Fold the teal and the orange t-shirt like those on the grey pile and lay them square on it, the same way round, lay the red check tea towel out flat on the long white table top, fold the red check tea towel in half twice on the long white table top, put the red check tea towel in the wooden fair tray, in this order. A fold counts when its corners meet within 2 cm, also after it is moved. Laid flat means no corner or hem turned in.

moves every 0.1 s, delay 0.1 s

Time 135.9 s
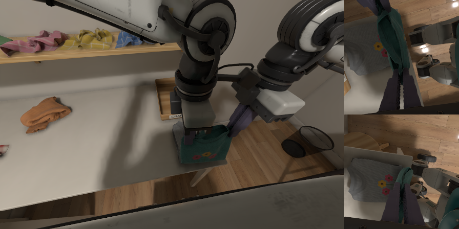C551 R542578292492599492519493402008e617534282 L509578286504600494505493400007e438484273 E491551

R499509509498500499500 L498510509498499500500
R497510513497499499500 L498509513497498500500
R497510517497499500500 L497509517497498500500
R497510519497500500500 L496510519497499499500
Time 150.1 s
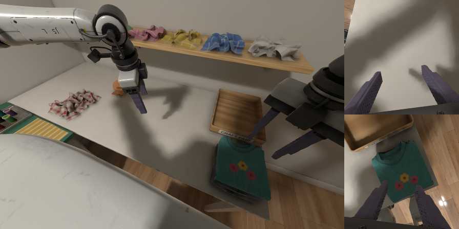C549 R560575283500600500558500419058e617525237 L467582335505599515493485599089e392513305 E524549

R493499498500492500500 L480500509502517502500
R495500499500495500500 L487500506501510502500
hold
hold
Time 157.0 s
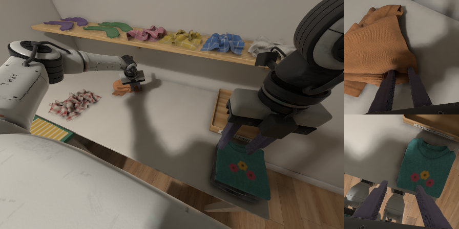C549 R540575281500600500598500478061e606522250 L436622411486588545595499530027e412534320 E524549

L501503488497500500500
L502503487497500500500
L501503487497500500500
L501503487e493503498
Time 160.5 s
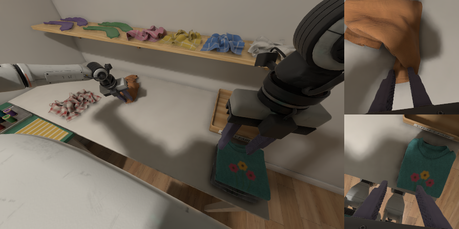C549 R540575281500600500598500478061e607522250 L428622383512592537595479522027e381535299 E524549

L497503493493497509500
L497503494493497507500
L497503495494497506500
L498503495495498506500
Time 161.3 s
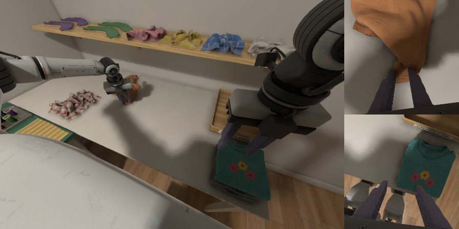C549 R540575281500600500598500478061e606522250 L426623379493597524595499530027e389533306 E524549

hold
hold
L498503499499500500493
L497503498499500500490
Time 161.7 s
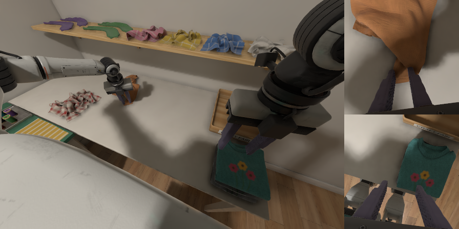C549 R540575281500600500598500478061e606522250 L426623379493597523595500530027e389533307 E524549

L496503498
L496503498500500500492
L496503499
L496503499500500501497
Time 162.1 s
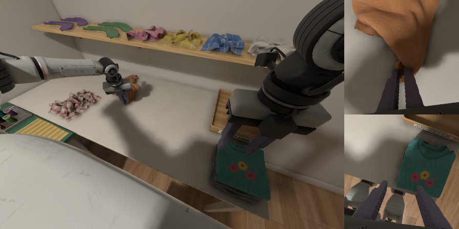C549 R540575281500600500598500478061e606522250 L425623379493597523595499530011e388533306 E524549

L496503499
L496503498499500500497
L495503498
L496503499500500501504
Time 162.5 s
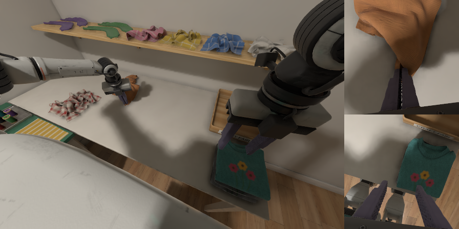C549 R540575281500600500598500478061e606522250 L424623379493597523595499530003e388533306 E524549

L497503499500500501500
hold
L498503499499500500495
hold
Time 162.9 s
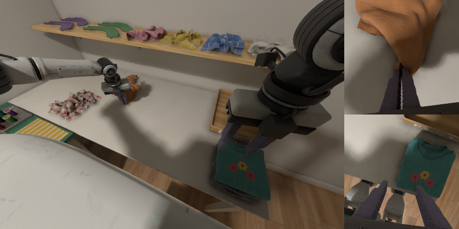C549 R540575281500600500598500478061e606522250 L424623378493597523595500530005e387533305 E524549

hold
hold
hold
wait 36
L502501494500501501500
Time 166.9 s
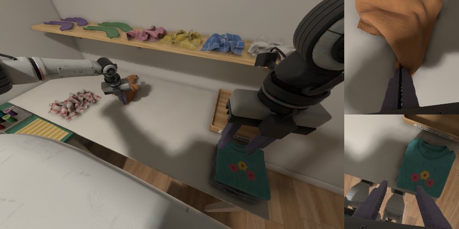C549 R540575281500600500598500478061e606522250 L424623378493597523595500530003e387533305 E524549

L506499487500502501500
L509496483500503500500
L511493482500504499500e494495493
L512490482500504500500
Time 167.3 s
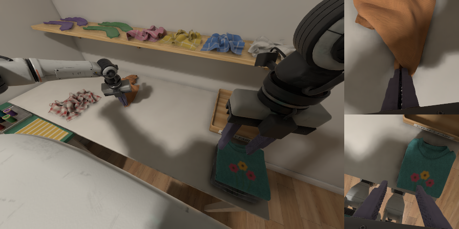C549 R540575281500600500598500478061e607522250 L426623374493597524596500527003e386533303 E524549

L513489480499504500500
L513487479499504500500
L514485479500505500500
L514483478500505500500
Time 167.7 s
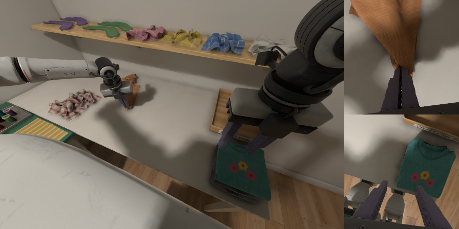C549 R540574281500600500598500478061e607521250 L432617365494597524598500521003e383531300 E524549

L514482478500505499500
L514480479500506500500
L514477479500506500500
L514473479500506500500
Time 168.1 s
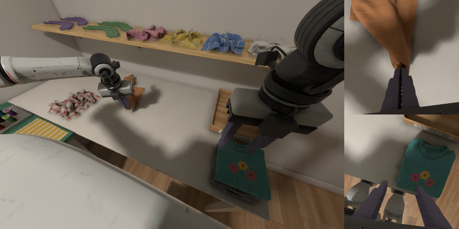C549 R540574281500600500598500478061e607521250 L438609356497597525599500513003e380531296 E524549

L513469478501507500500
L512465479501507500500
L512462479501507500500
L512460481501507500500
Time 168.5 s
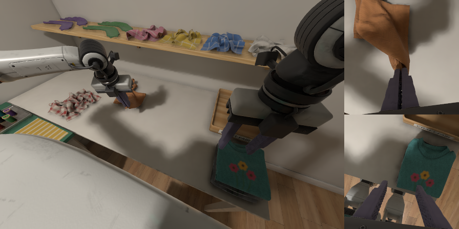C549 R540574281500600500598500478061e607521250 L443596346499596527600500503003e377530293 E524549

L513458483502507500500
L512457485501507500500
L512457488501507500500e505484504
L512457493503506500500
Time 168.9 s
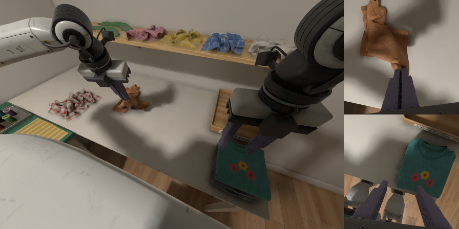C549 R540574281500600500598500478061e606521250 L449577338502595530600500493003e378527293 E524549

L512457496505506499500
L511457497507506498500
L511457498509506498500
L511458498509506498500
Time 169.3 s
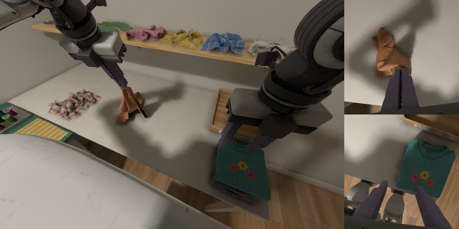C549 R540575281500600500598500478061e606521250 L454558336507593536599499483003e380520295 E524549

L510459498508506498500e504485499
L509459499508505498500e503484498
L509459499508505497500
L509461499508505498500
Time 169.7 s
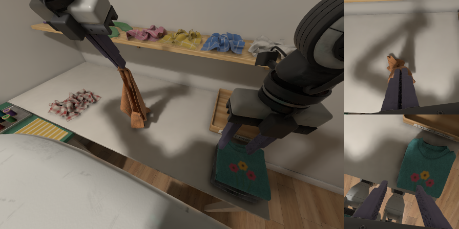C549 R540575281500600500598500478061e606521250 L458540335513587547597499475003e382513295 E524549

L507462499507504498500
L507464499507504498500
L506466499507504498500
L505469499506504498500
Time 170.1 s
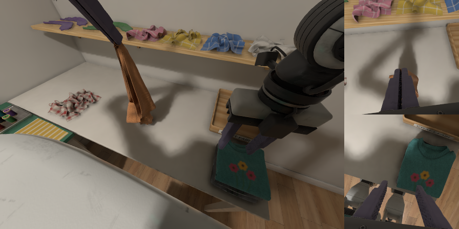C549 R540575281500600500598500478061e606521250 L461523334519581555595499468003e384508295 E524549

L505471499505504499500e504488497
L504474500505503499500e503489496
L504478500504502499500
L502487500503501499500
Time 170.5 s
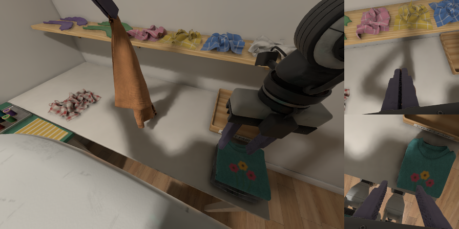C549 R540574281500600500598500478061e606521250 L464510334524576560593500463003e386503294 E524549

hold
hold
hold
hold
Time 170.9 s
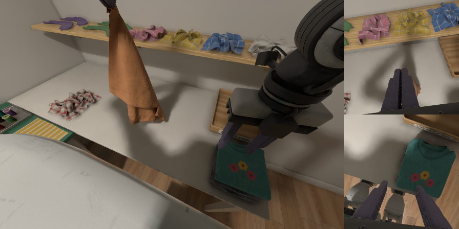C549 R540574281500600500598500478061e607521250 L464507334525574562593500462003e387502294 E524549

hold
hold
hold
hold
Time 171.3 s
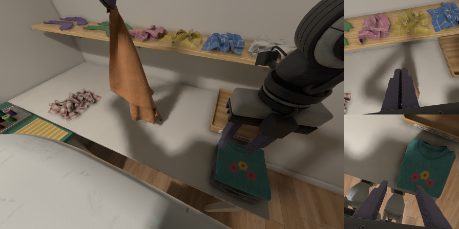C549 R540574281500600500598500478061e607521250 L464507334525574562593500462003e387502294 E524549

hold
hold
hold
hold
